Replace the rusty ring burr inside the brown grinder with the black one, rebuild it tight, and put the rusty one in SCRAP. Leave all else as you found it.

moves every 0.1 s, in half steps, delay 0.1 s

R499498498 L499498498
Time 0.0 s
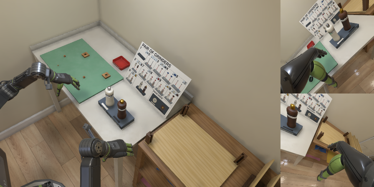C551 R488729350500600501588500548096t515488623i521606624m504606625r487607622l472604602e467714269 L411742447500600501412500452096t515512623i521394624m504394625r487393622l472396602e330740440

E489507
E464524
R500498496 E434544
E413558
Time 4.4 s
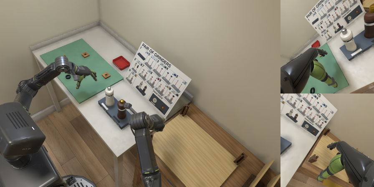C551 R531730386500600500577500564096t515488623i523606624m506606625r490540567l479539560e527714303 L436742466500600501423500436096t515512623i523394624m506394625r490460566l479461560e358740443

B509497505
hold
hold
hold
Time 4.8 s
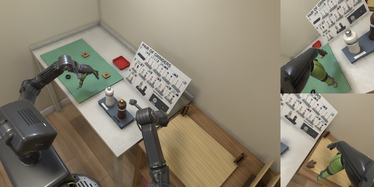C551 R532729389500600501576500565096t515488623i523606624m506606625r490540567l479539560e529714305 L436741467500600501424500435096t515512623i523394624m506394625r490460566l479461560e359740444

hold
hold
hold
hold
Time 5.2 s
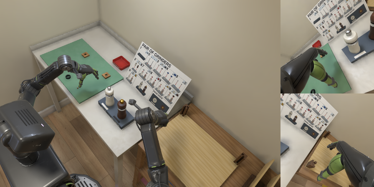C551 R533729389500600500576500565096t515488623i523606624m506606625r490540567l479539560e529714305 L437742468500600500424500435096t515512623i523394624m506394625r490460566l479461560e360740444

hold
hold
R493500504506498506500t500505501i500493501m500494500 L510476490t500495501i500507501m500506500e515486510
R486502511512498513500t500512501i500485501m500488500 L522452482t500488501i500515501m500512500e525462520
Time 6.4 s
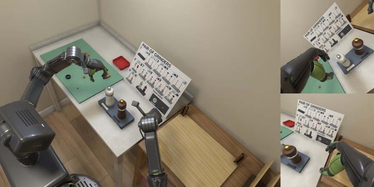C551 R520732402465588532571502571065t515507624i524587626m506588625r490541566l479539559e528729302 L457719452499600500411499453040t515481624i524427626m506426625r490460566l479461560e381720452

R467510526528494526500l500500501 L556494457500538497500t500498500
R467510526526496527500 L555494456500536500500t500497499i500504499m500504499r500500499l500500499
R467510529526496527500 L555494456500538500500t500498500i500501500m501501500r499500500l500500499
R465514530526494527500 L555492456500538500500r499500500l499500500
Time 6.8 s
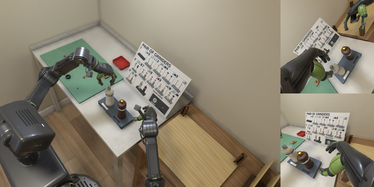C551 R512734409448572547568501574066t515506624i524588626m506587625r490541566l479539560e525739301 L470718443500600500402500480033t515478624i524430625m506429625r490460566l479461559e393720451

R457530536521496519500 L553494457499536499500r500500501l500500501
R448548541514498512500 L556494457499536499500
R454544536507500507500 L553494460500538500500l501500500
R470532523503500503500 L549494461501538499500
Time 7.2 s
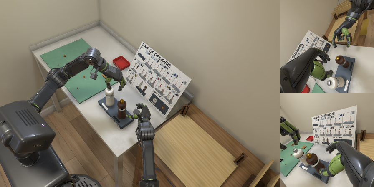C551 R503741417438558553565500576066t515506624i524588626m506587625r490541566l479539560e520749305 L482717435499600500400500508034t515478624i524429626m507429625r490460566l479461560e405719447

R486516511 L539498468500536497500
R493506504 L526502478500536500500
L513506488500538500500
L503508494499538499500
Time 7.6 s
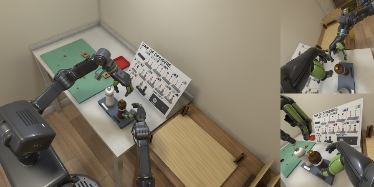C551 R500744420438557554565500576066t515506624i524588626m506587625r490541566l479539560e518750306 L489718429499600500406499535034t515478624i524429626m507429625r490460567l479461560e413718444

L499508499499538499500
L497508500500536500500
L497508497500536500500
L497508497500538500500
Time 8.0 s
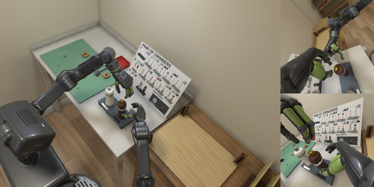C551 R500744420438557554565500576066t515506624i524588626m506587625r490541566l479539560e518750306 L489720429500600500420500559034t515478624i524429626m507429625r490460567l479461560e415719443

L499508499500538500500
L499508499500536500500e510482496
L499510499500536500500e507474499
L497508500500536500500e509472497
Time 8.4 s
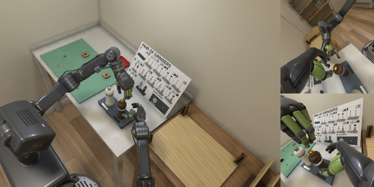C551 R500744420438557554565500576066t515506624i524588626m506587625r490541566l479539560e518750306 L490722429500600500439500579034t515478624i524429626m507429625r490460567l479461560e418715442

L497508500500536500500e514480492
L499508499500534500500e514478492
L499506496500526500500e511480495
L497504500500518500500
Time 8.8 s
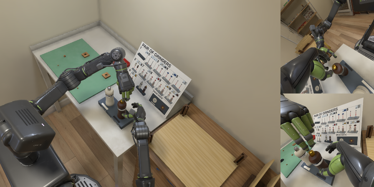C551 R500744420438557554565500576066t515506624i524588626m506587625r490541566l479539560e518750306 L490725429500600499462501592034t515478624i524429626m507429625r490460567l479461560e420711441

hold
hold
L497498497503500500500
hold
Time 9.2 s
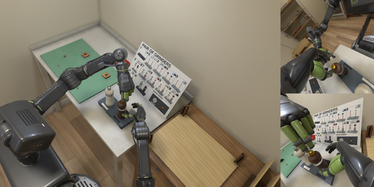C551 R500744420438557554565500576066t515506624i524588626m506587625r490541566l479539560e518750306 L489725429500600499467501594034t515478624i524429626m507429625r490460567l479461560e421711440

L499498499500500500500
hold
hold
hold
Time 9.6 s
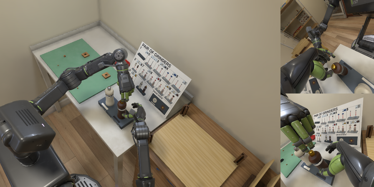C551 R500744420438557554565500576066t515506624i524588626m506587625r490541566l479539560e518750306 L489725429500600500467500594034t515478624i524429626m507429625r490460567l479461560e421710440

hold
R497496497 L497496497
L496496496
R497496497
hold
L499498499
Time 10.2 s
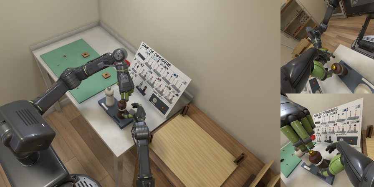C551 R500744420438557554565500576066t515506624i524588626m506587625r490541566l479539560e518750306 L489725429500600500467500594034t515478624i524429626m507429625r490460567l479461560e421711441

hold
R493504504
R480514514
R470524523
R467530526
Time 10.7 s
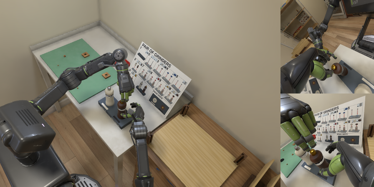C551 R497747422438557554565500576066t515506624i524588626m506587625r490541566l479539560e517752308 L489725429500600500467500594034t515478624i524429626m507429625r490460567l479461560e421711440

R470526526
R473522521e480520522
R480516514
R490508507
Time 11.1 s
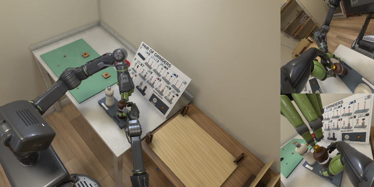C551 R491752427438557554565500576066t515506624i524588626m506587625r490541566l479539560e513756312 L489725429500600500467500594034t515478624i524429626m507429625r490460567l479461560e421711440

hold
R499498499
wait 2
Rt500505500i500496500m500495500 L497508497t500497499i500503499m500502499r500500499
L497518497t500492499i499505499m499504499r500499498l500500498
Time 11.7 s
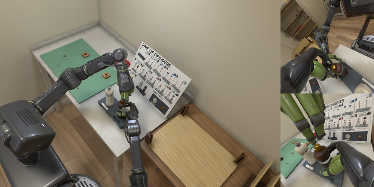C551 R491753428438557554565500576066t515506624i524587626m506587625r490541566l479539560e513756313 L489725429500600500467500594034t515478624i524429626m507429625r490460566l479461560e421711441

Rt500505500i500496500m500495500 L497522497t500498500i500502500m500501500r500500499l500500499
Rt500504500i500496500m500495500 L497522497t500495499i500502500m500502500r500500499l500500499
Rt500504500i500495500m500495500 L497522497t500503501i500498501m500499501r500500501l500500501
Rt500504500i500495500m500495500 L497522497i500498500
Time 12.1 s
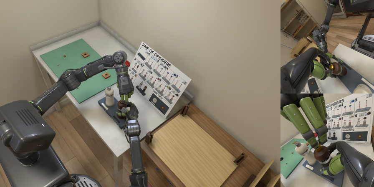C551 R491753428438557554565500576053t515513624i524582626m506580625r490541566l479539560e513756313 L489730429500600500467500594025t515472624i524433625m506432625r490460565l479461559e419715441

Rt500504500i500495500m500495500 L499520496
Rt500504500i500495500m500495500 L499516496e497504503
Rt500499500i500494500m500500499 L499510499
Ri500494500 L499504499
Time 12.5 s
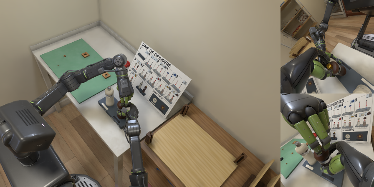C551 R491753428438557554565500576045t515515625i524575626m506576626r490541566l479539560e513756313 L489734428500600500467500594030t515475625i524431625m506431626r490460566l478461560e418716442

Rt500507499i500497499m500496499l500500499
Rt501521496i499493498m500490498r500500498l500500498
Rt502532492i498488497m500486496r500500497l501500497
Rt503532492i498485497m500485496r500500497
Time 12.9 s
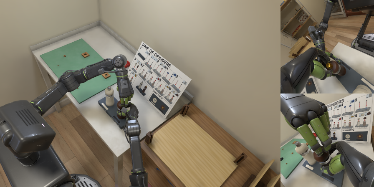C551 R491753428438557554565500576042t515517624i524574625m506575625r490541564l478539558e513756313 L489735428500600500467500594030t515475625i524431625m506431626r490460566l478461560e418717442

Ri498484496m500483495r500500497l501501497
Rr500500497 Lt500494500i500504500m500506500
Rt503531491r500500497l500500498
Rt503532491m499484495r500500497l500500498 L496496499t500494499i500504500m500506499
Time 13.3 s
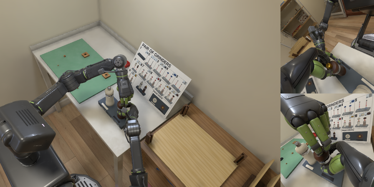C551 R491753428438557554565500576041t515517624i523573625m506574625r490541560l479540555e513756313 L489735428500600500467500594022t515471625i524434625m506435626r490460566l478461560e418717442

Lt500494499i500504500m500506499
Rr500501497l500501498 Lt500495500i500504500m500505500
L499498499t500501500i500505500m500499500
Li500505500m500499500
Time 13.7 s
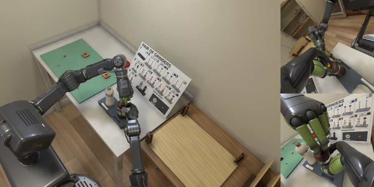C551 R491753428438557554565500576041t515518624i523574625m506574625r490541557l479541552e513756313 L489735428500600500467500594016t515469625i524438625m506438626r490460566l478461560e418717442

Rr499501499l500501499 Li500505500
Lt501487497i499503499m500506498r500500499l500500499
Lt502479493i498506497m500509496r500500497l501500497
Lt502484495i499504497m500507497
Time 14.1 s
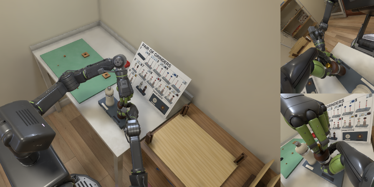C551 R491753428438557554565500576041t515518624i523574625m505574625r490542556l478541551e513756313 L489735428500600500467500594012t515467624i524440625m506439625r490460565l479461558e418717442

Lt502483495i499507497m499508497r500500497l501499497
Lt502481494i498509497m499510496r500500497
L499498499500494500500t502479493i498510497m499511496r500500497l500500498
L499498499500466500500r500500497l500500498
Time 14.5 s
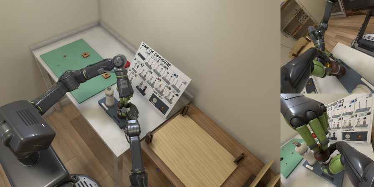C551 R491753428438557554565500576041t515518624i523574625m505574625r490542556l478542551e513756313 L489735429500600500466500594011t515466624i523440625m506439625r490460561l479460555e418717442

R499498499 L497498497501432499500m500511495l500500498
L496498499501408499500r500499497l500499498
L496498499500400500500t507477491i498510496m500513494l500499498
L497498497499410499500t510474489i498510496m499516493
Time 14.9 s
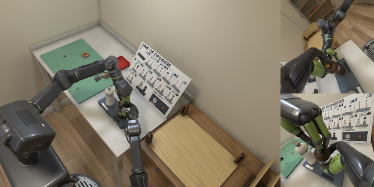C551 R491753428438557554565500576041t515518624i523574625m506574625r490542556l478542551e513756313 L488735429500600500418499558010t508465623i524442624m507438626r490459558l478459552e405720447

L500498497499428499500t513471487i497511495m498518491r499499499l500499499
L500498497500448500500t515472488l500499499e479492507
L499498499500466500500r500499499
L500498497500484500500t506480492i498511496m501512495r500499499
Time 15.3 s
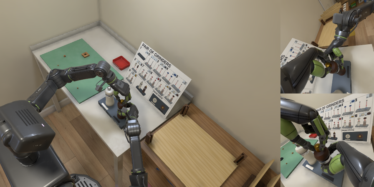C551 R491753428438557554565500576041t515518624i523574625m505574625r490542556l478542551e513756313 L488735428500600500402500521010t518465624i523439625m504441624r490458556l478458551e399720449

Rt502531491r500501499 Lt500482493m502508496
L499498496r500499499
Lt497481493
L499498496500500500500t497479492i498513495m500509496
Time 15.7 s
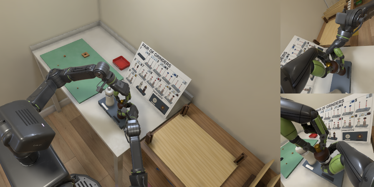C551 R491753428438557554565500576041t515518624i523574625m505574625r490543556l478542551e513756313 L488735428500600500402500518010t520465624i523439625m505441624r490457556l478458551e399720449

L499498496500490500500i498514495
L499498496500476500500t497477491m500510495
L499498496500456500500t498479492i498513496
L499498496501440501500
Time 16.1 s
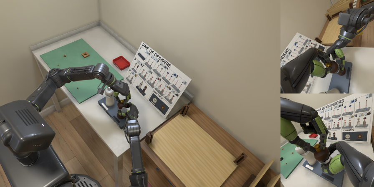C551 R491753428438557554565500576041t515518624i523574625m505574625r490543556l478542551e513756313 L488735428501600500400501501010t516465624i524440625m505440625r490457556l478458551e399719449

L499498496501424501500t500480492i498511496m500510495
L499498496500412500500
L499498496500406500500
L501498496501404501500t504481493i497509497e561462480
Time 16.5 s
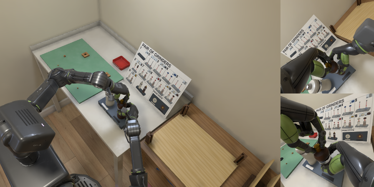C551 R491753428438557554565500576041t515518624i523574625m505574625r490543556l478542551e513756313 L488735428500600500418500443010t513465624i524441625m505439625r490457556l478458551e406716448

Re501498501 L501498496501404501500e558428477
L499496499501402501500e557406470
L497496500500402500500e554402461
L497496500501402499500t503485495i499508497m501510496e553402452
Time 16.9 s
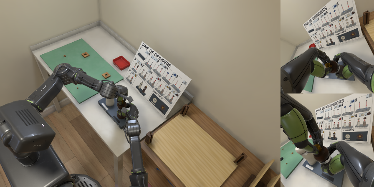C551 R491753428438557554565500576041t515518624i523574625m506574625r490543556l478542551e513755313 L488735427500600499475499403011t514465624i523440625m505439625r490457556l478458551e417699442

L499496501503402500500t503487496m501508497e555412442
L500496500500404500500e555422433
L500494500500404500500t503484494i498508497m500509496e551434429
Rt501531491 L499494501501406499500t503481494i498509497m500510496e548448429
